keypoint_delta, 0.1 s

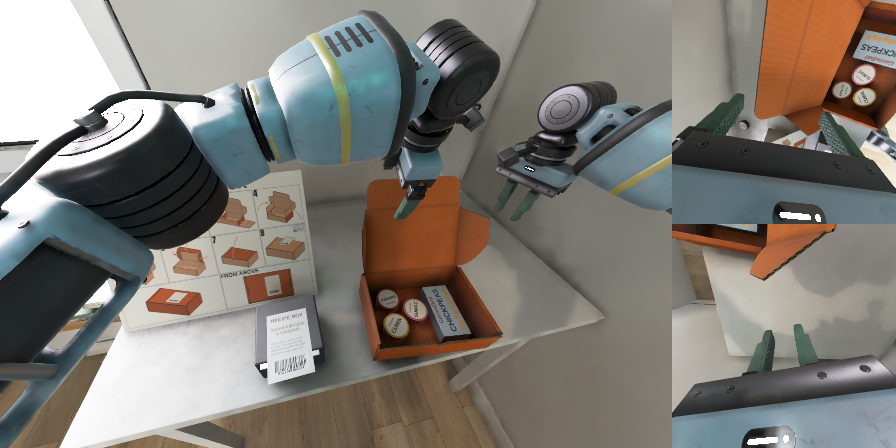R 382 304 393, 0 100 0, -46 0 89, 28. L 112 229 366, -4 93 37, 9 38 -92, 105. Base. Head 0 41. Camera 499, 0 66 75, 100 0 0

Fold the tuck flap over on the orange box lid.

L498525510 B500500500 E499500
